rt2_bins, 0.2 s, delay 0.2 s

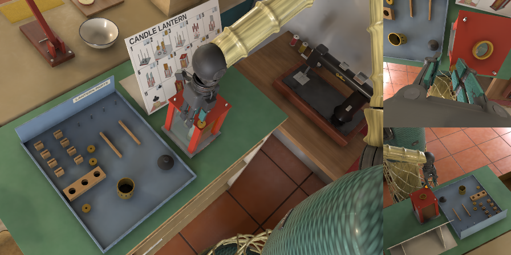R 560 -119 248, -1 0 -100, -31 -95 0, 35. Base. Camera 356 394 1056, 19 -50 -85, -79 -59 17

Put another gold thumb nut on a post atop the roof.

0 146 143 119 129 128 176 166 128 128 128
